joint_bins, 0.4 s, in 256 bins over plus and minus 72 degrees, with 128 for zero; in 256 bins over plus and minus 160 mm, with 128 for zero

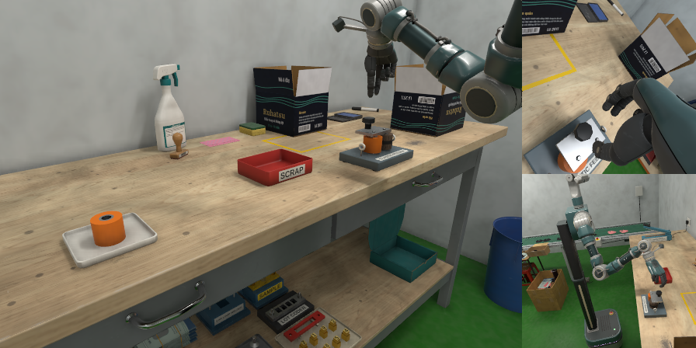R joints 8 31 23 106 -3 -102 49, 430 -516 196, 0 1 -100, 26 -97 -1, 46, tips 15 16 125, 24 77 125, 6 78 125, -10 40 66, -22 39 60. Torso joints 915. Base. Camera 47 443 317, 60 -72 -35, -77 -63 -2

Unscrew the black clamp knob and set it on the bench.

137 123 123 118 111 119 147 123 128 128 128 128 128 128 128 128 128 128 128 128 128 128 128 128 128 128 128
